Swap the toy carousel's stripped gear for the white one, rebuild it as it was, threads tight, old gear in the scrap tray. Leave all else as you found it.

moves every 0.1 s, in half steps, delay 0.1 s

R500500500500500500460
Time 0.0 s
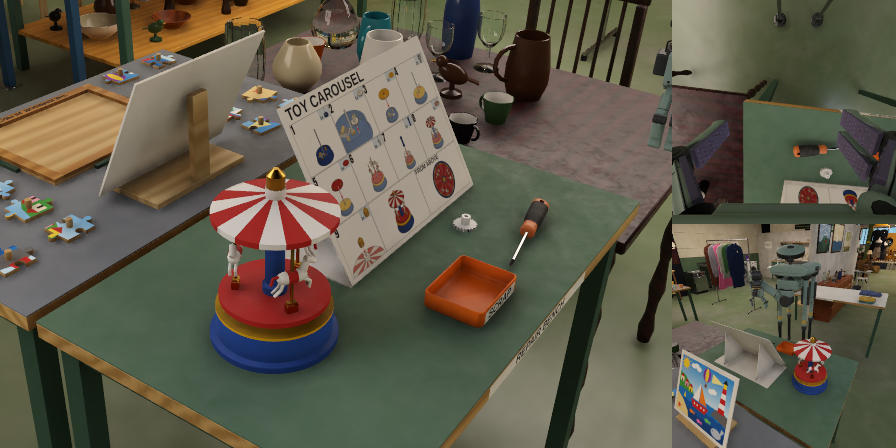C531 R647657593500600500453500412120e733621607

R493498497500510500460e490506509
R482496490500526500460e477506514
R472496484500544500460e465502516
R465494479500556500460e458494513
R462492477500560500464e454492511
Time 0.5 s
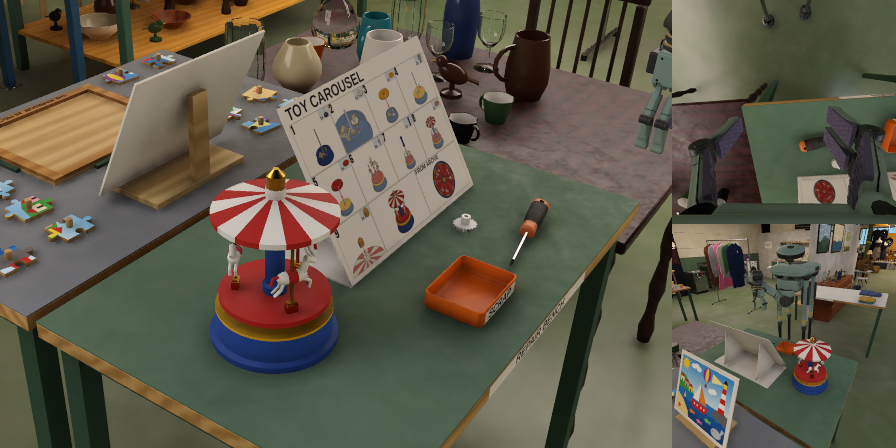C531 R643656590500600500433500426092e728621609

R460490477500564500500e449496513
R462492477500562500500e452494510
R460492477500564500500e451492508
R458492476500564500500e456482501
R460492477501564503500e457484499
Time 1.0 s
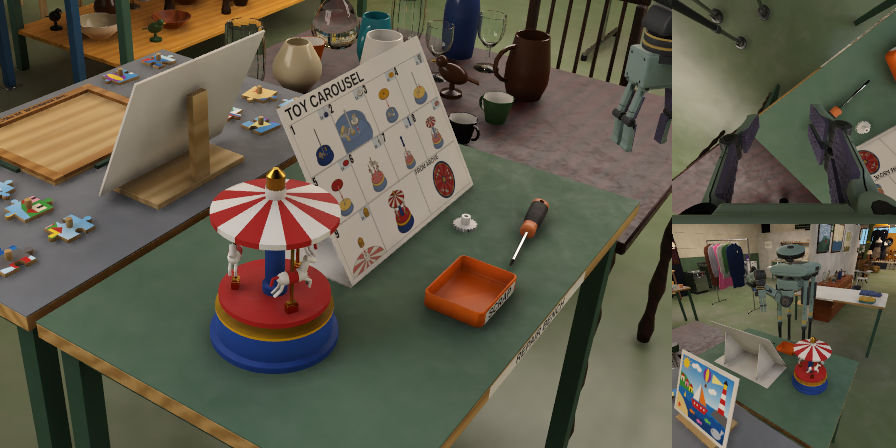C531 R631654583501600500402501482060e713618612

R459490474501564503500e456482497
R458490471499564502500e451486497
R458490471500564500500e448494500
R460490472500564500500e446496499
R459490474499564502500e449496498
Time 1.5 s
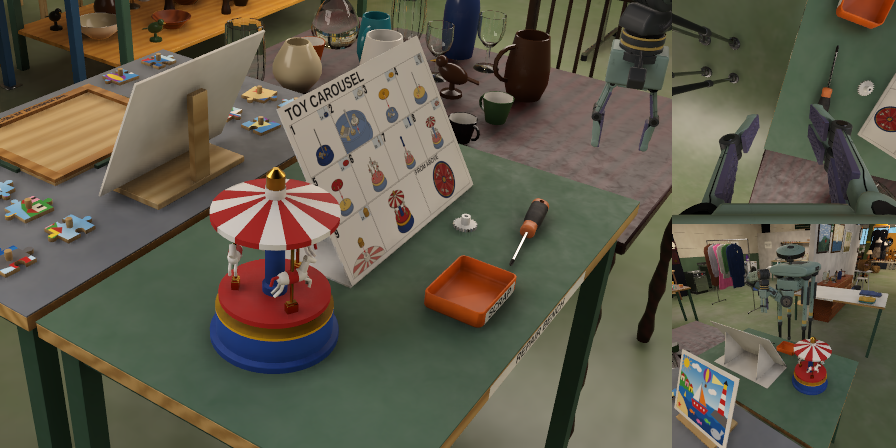C531 R621651576500600500407500537060e702615611

R457490473499564502500e446500499
R460492472500562500500e446500495
R458492471500562500500e447500493
R458490471501562503500e453490487
R460488472501562503500e453492487
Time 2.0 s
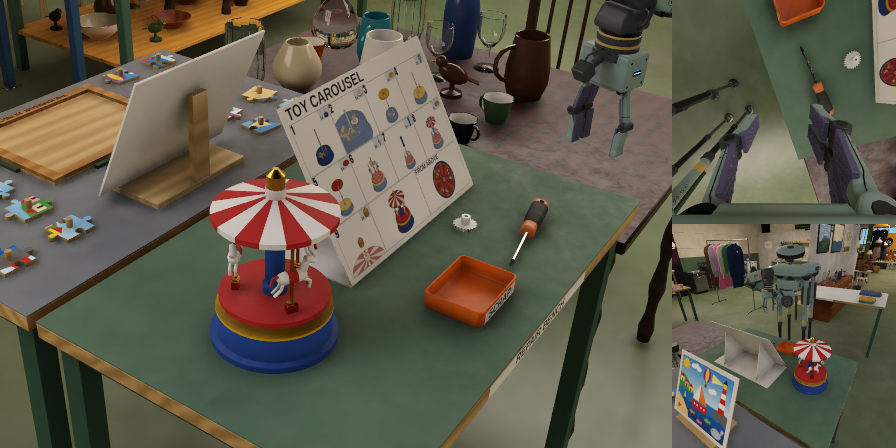C531 R609648569500600500444500583060e686614610

R460488472500564500500e446502488
R458490471500566500500e448498485
R457492473500564500500e451498482
R461490473499562502500e458494480
R460490472499564502500e456498481
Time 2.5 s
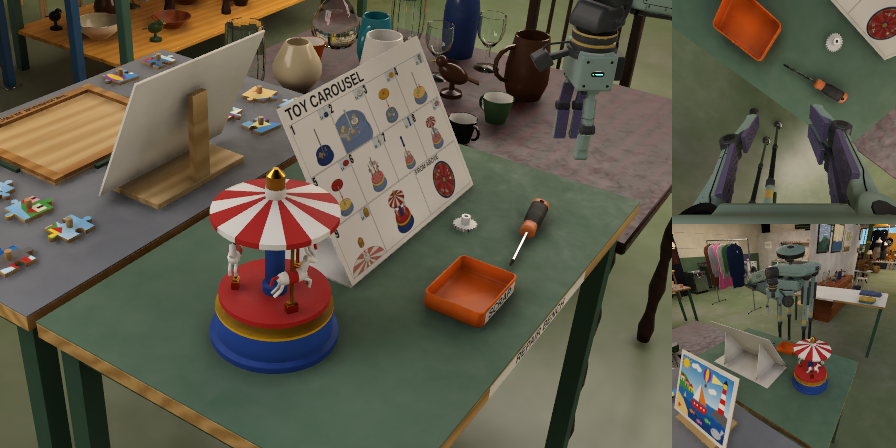C531 R598646561501600500501500600060e672612605

R460490472502564501500e455496477
R459492474502562501500e455502479
R459490474499564502500e456500475
R459490474499564502500e461492473
R460490472500564500500e460498472
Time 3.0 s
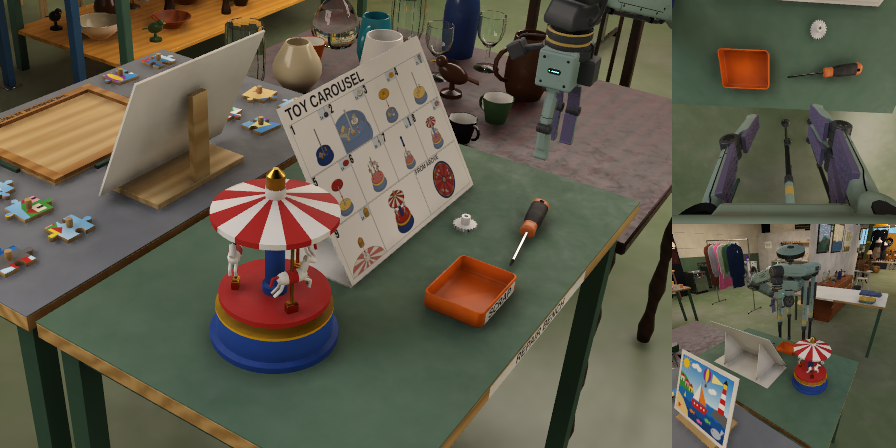C531 R586643554501600500559500581060e660612599

R460490472500562500500e462496471
R461492475501562503500e460502470
R461490475501564503500e460502470
R459490474500564500500e465494464
R459490474500564500500e469488461
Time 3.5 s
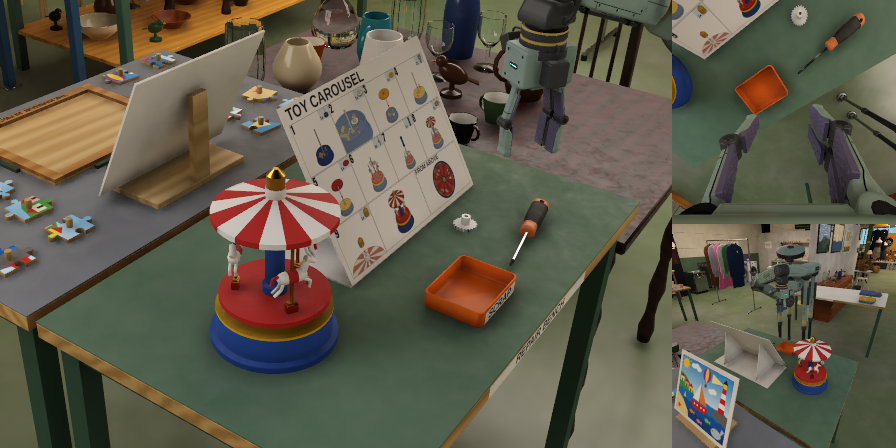C531 R575640547500600500594500533060e649611591

R461490473501562503500e465502466
R461490475501562503500e465502464
R461492475500564500500
R464492476500558500500
R472492479499548502500
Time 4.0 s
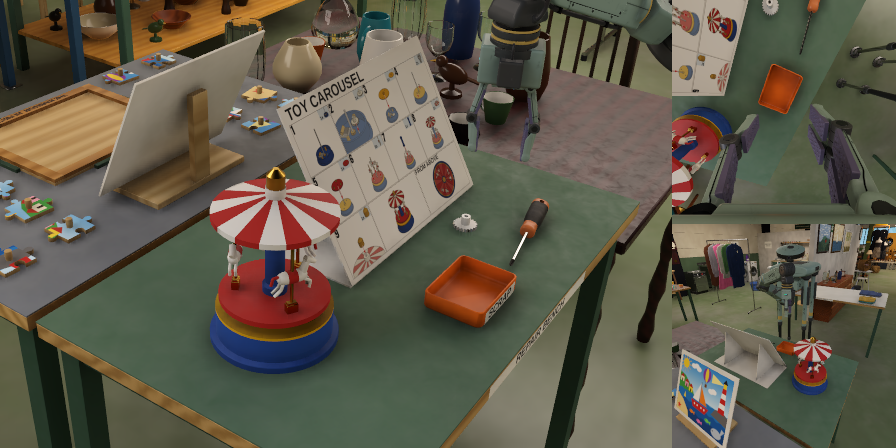C531 R564637540501600500597499474060e639610579

R481496488499530502500
R491498496502512501500
R498500499
hold
hold
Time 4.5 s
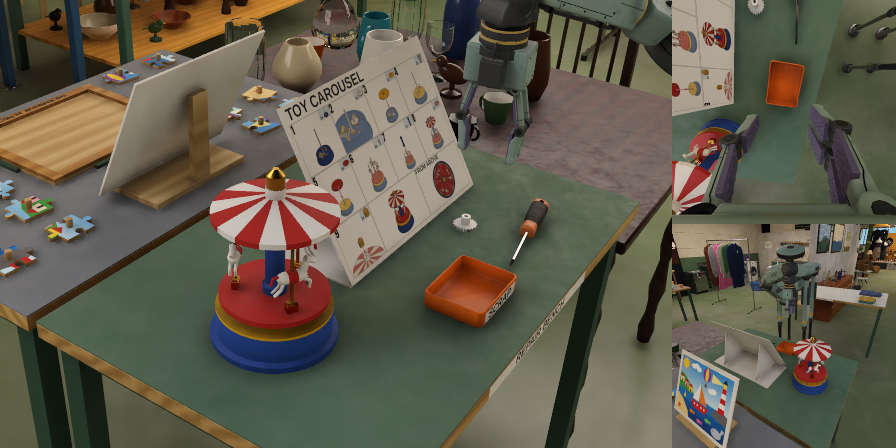C531 R561637537500600500590500457060e636609574

B500501500
B501504498
B503509496
B505514495
B506518494
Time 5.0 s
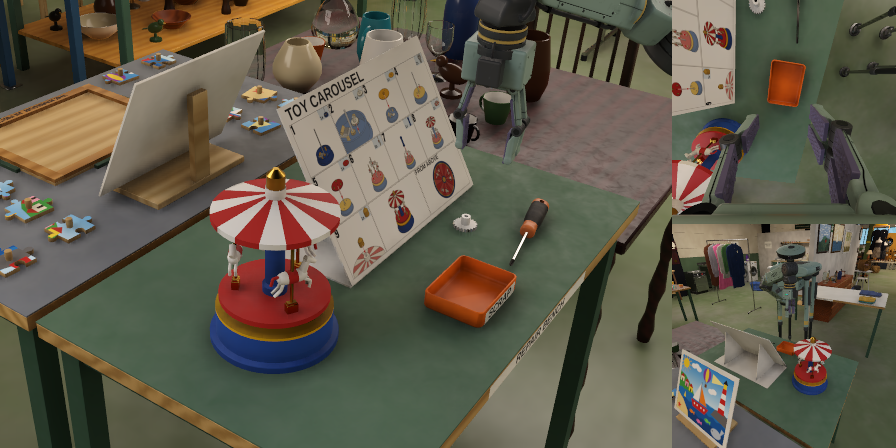C531 R560636537500600500590500456060e636608573

B507521492
B508525490
B509528489
B510531489
B511534487
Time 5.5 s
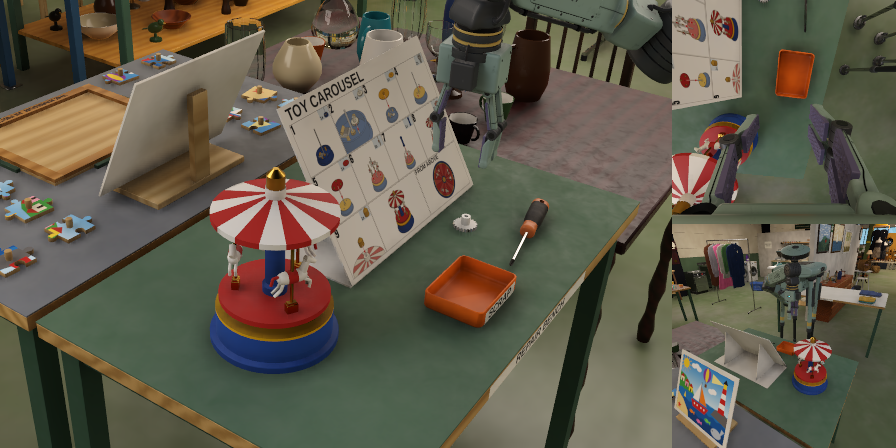C531 R550637534500600500588500453060e628609568

B512536486
B513538485
B514541485
B514542484
B514543484
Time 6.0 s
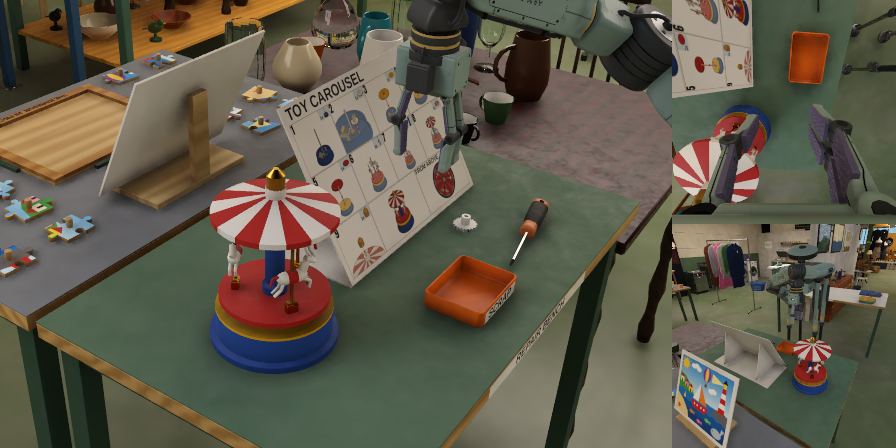C531 R536637530500600500586500448060e616609560

B514544483
B514543484
B514543483
B514542484
B514541485
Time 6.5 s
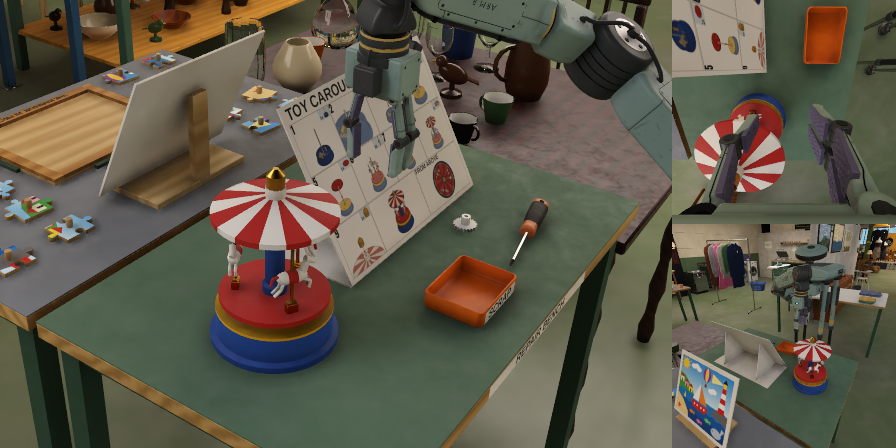C531 R520637526500600500582500443060e601609551

B513538486
B512536486
B511534487
B510531488
B509529489
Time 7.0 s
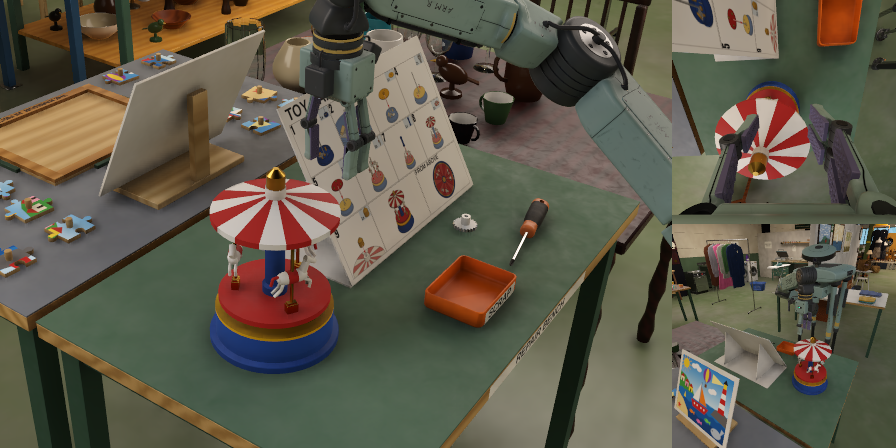C531 R505637524500600500579500439060e588609544

B508524491
B507521492
B506517493
B504513495
B502508497
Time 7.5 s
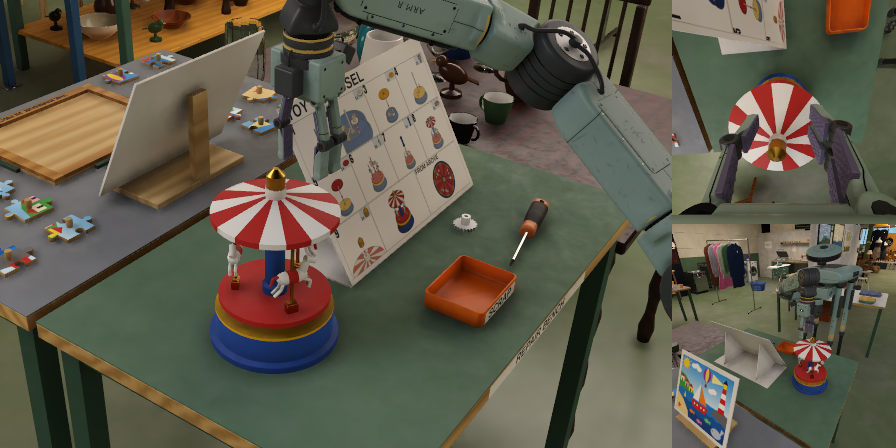C531 R496637523500600500577500436060e578609540

B501504499
hold
hold
R498500499500500500482
R485502489
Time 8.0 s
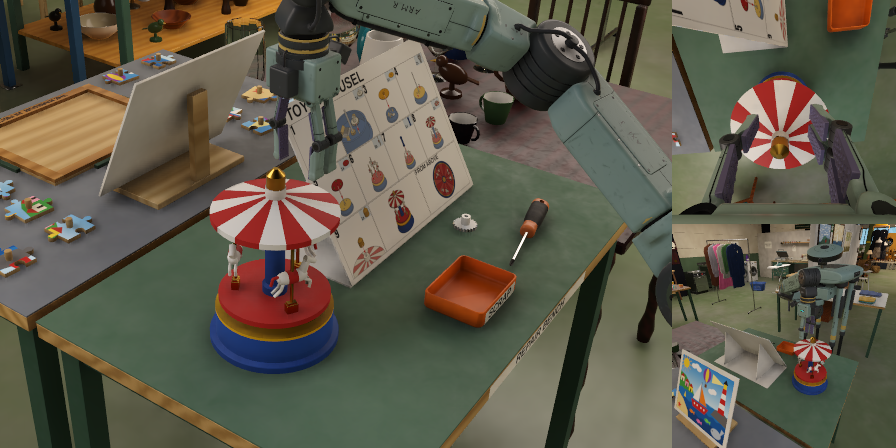C531 R496637523500600500577500436060e578609540

R472506479
R470510474
R475510477
R480508481499500502500
R484508482
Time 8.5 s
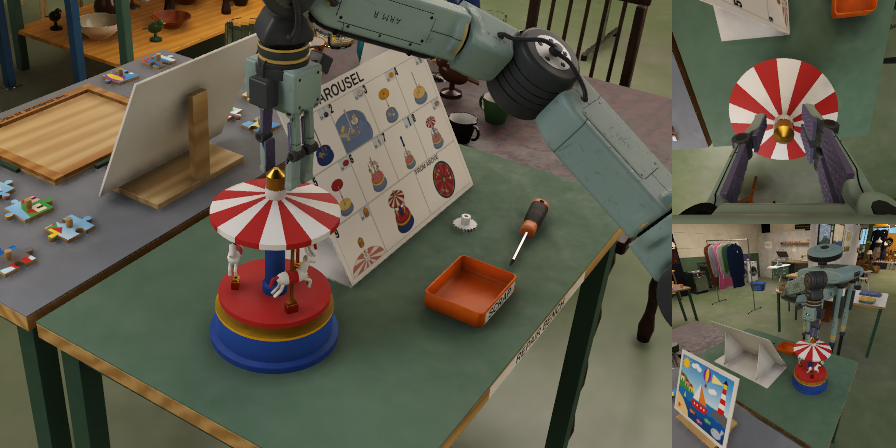C531 R489638517501600500577500436042e572610535

R490506487
hold
hold
R499500502500500500475
R500500500
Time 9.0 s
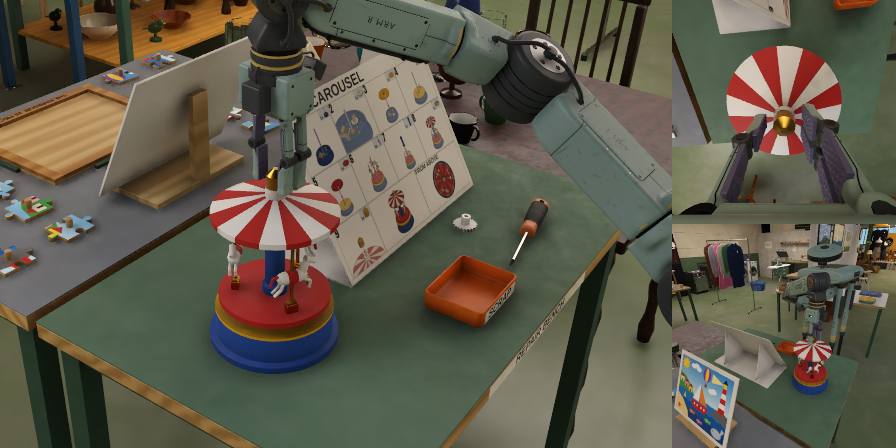C531 R487639515500600500577500436042e570611534

hold
hold
hold
hold
hold
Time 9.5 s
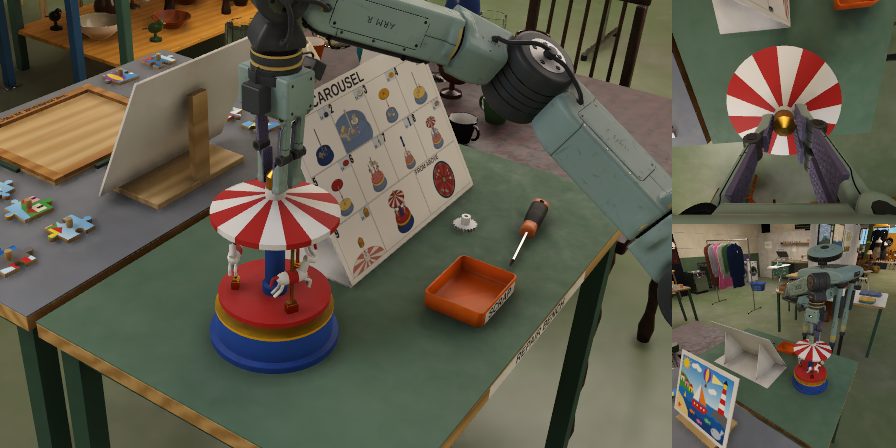C531 R487639515500600500577500436025e570611533

hold
R500500500500500500490
hold
hold
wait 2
R500500500500452500500
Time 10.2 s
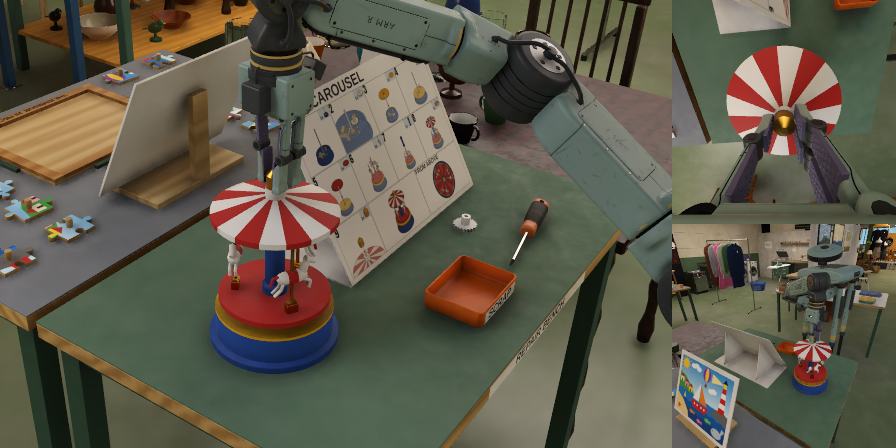C531 R487639515500600500577500436024e570611534

R500500500500404500500
R500500500500386500500
R500500500500386500500
R500500500500386500500
R500500500500384500500
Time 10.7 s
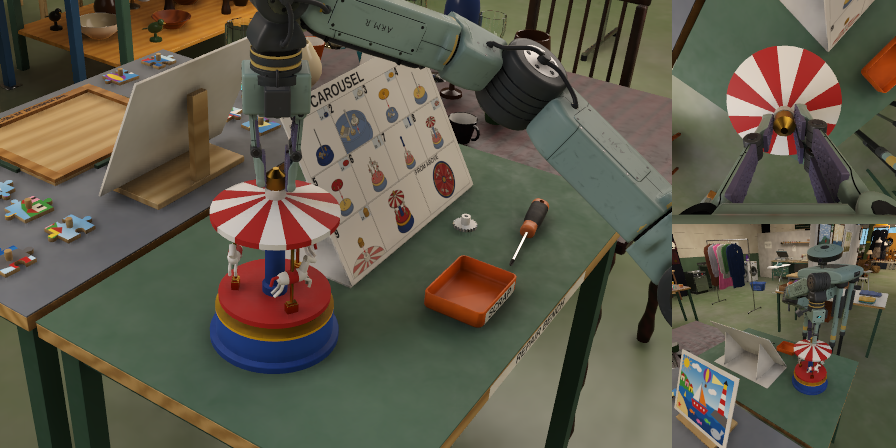C531 R487639515500600500598500520024e568613534

R502500501500384500500
R502500501500386500500
R501500503500384500500
R501500503500386500500
R501500503500384500500
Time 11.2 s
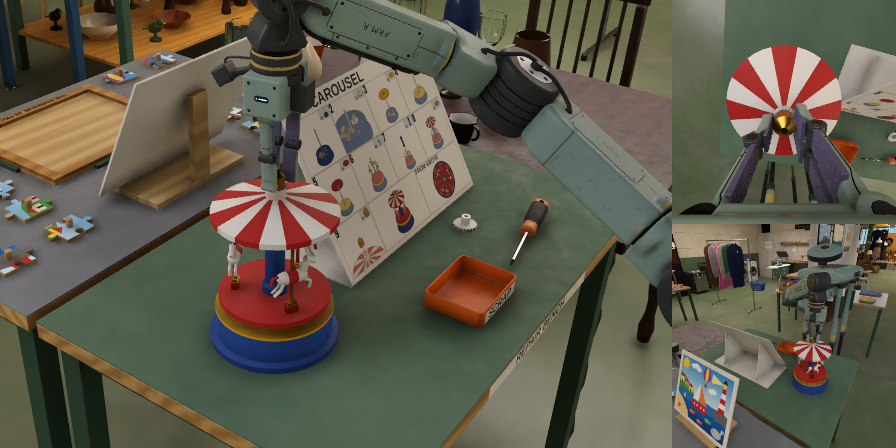C531 R487639515500600500527500596024e567617535

R501500503500386500500
R501500503500384500500
R501500503500384500500e500500500
R501500503500384500500
R501500503500386500500e500498500
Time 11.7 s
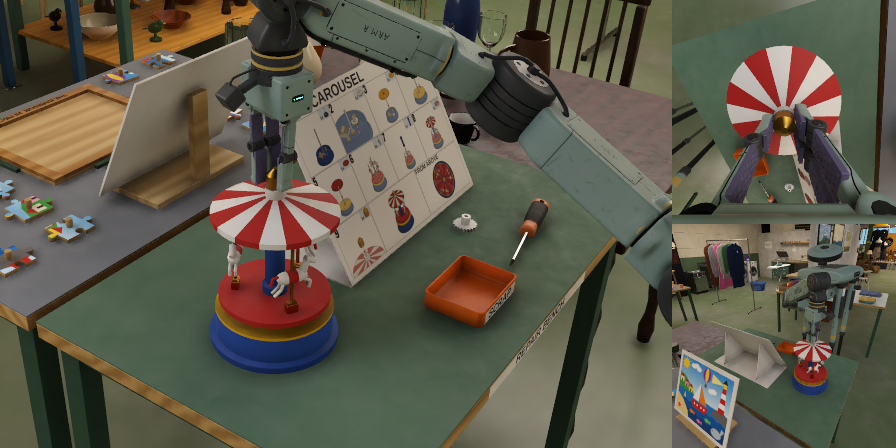C531 R487639515499600500426500568024e566619536

R500500504500388500500
R498500504500384500500e500498500
R499500502500384500500
R499500502500388500500e501498498
R499500502500386500500
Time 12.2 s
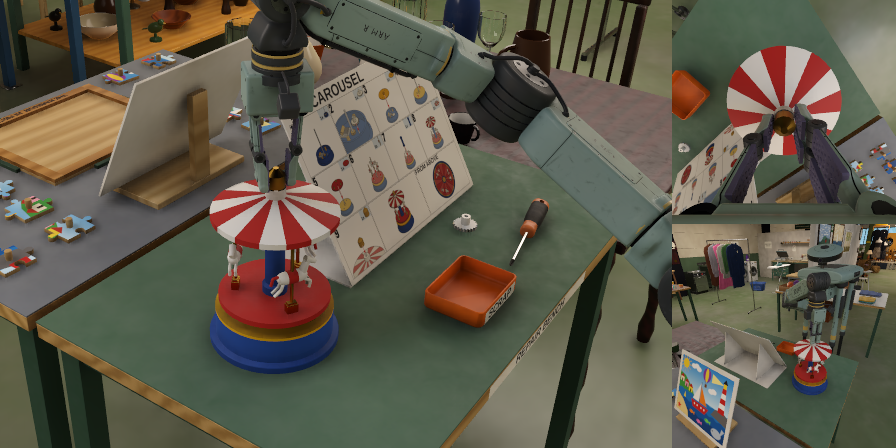C531 R488639515500600500405500468024e566619536

R499500502500382500500e500498500
R499500502500386500500
R499500502500394500510e501498498
R499500502500432500500
R499500502500476500500
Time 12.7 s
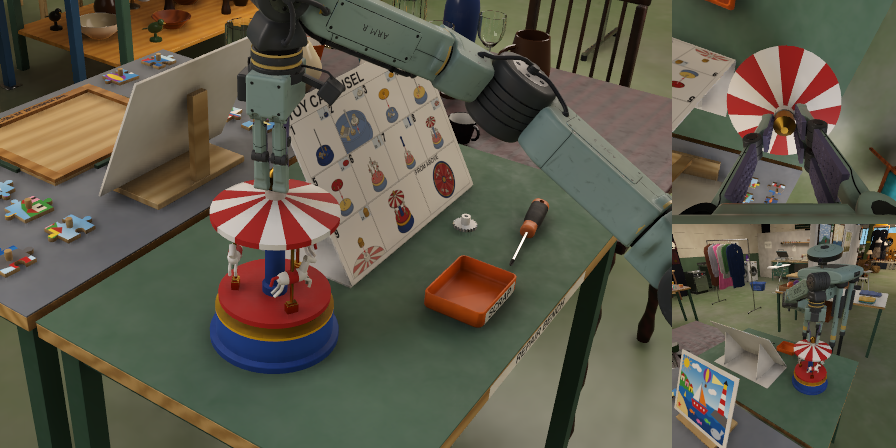C531 R487639515500600500478500402027e566619536

R500500500500496500500
R500500500500508500500
R500500500500550500500
R500500500500592500500
R501500498500610500500
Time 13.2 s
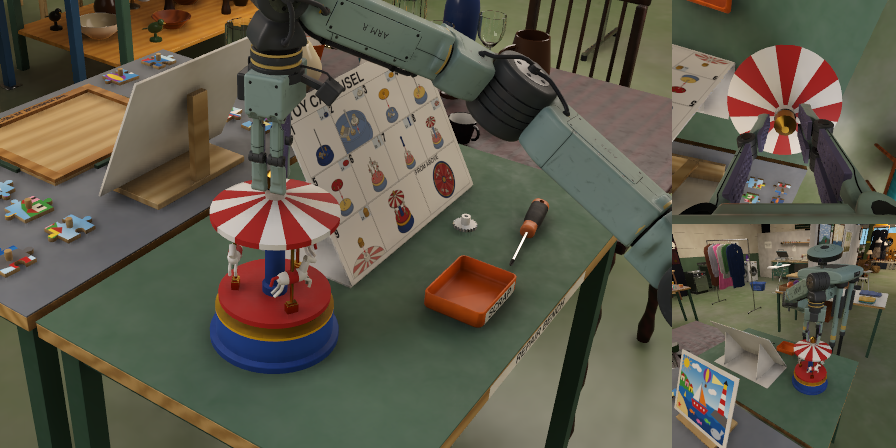C531 R487639516500600500458500409034e566618535

R500498500500614500500
R500500500500614500500
R500500500500614500500
R500500500500616500500
R500498500500618500500
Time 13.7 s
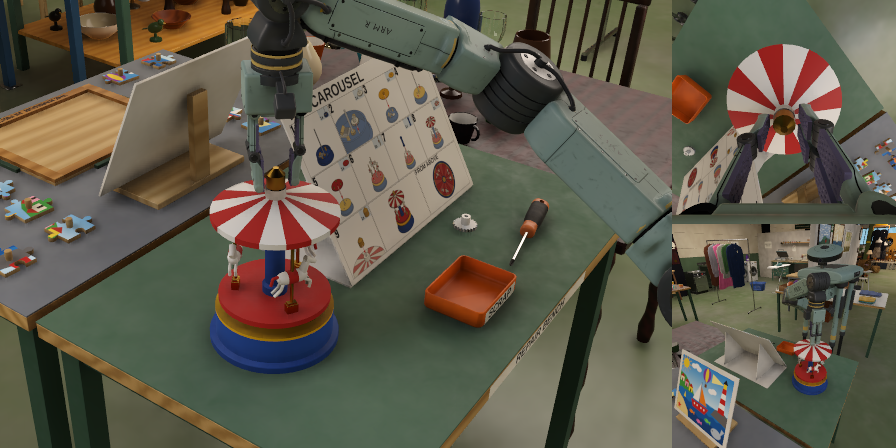C531 R487639516500600500400500494034e568615535

R500500500500614500500
R500500500500616500500
R501500498500614500500
R500500500500612500500
R500500500500616500500
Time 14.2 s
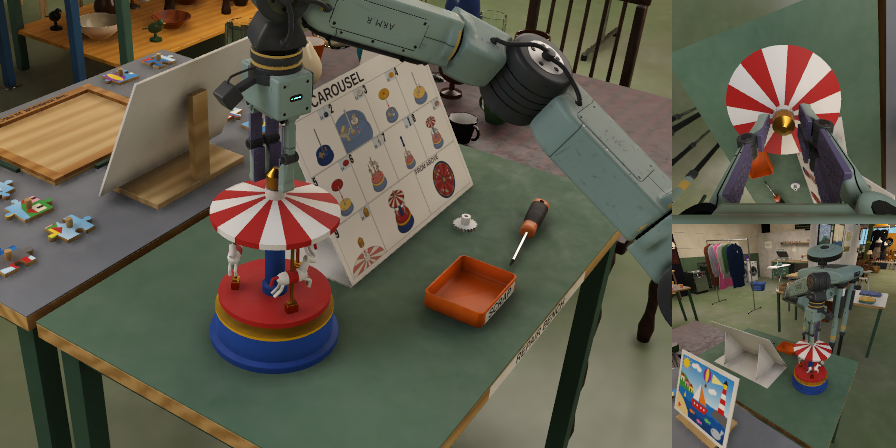C531 R487639515500600500448500586034e569611534

R500500500500616500500
R500500500500616500500e502494496
R500498500500614500500
R500500500500616500500e497500501
R500500500500614500500
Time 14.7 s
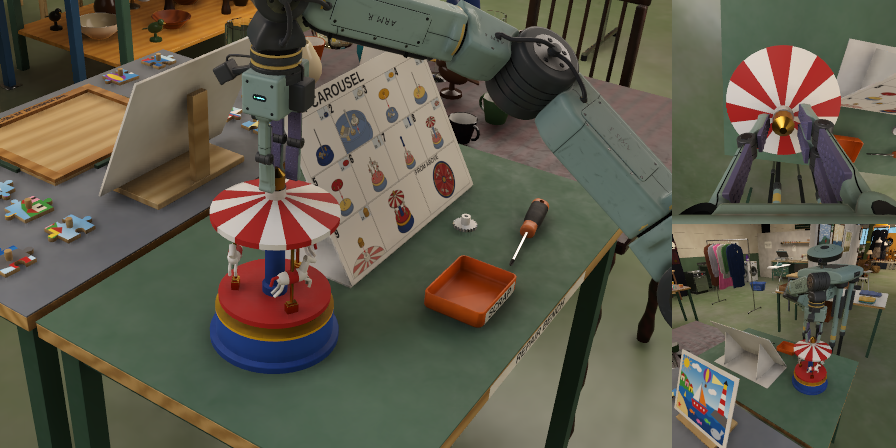C531 R487639516500600500553500585034e571609532

R500502500500612500500e497502501
R500500500500614500500e497504501
R500500500500616500500e497502501
R500500500501616498500e498500499
R500500500501616498500e498500499
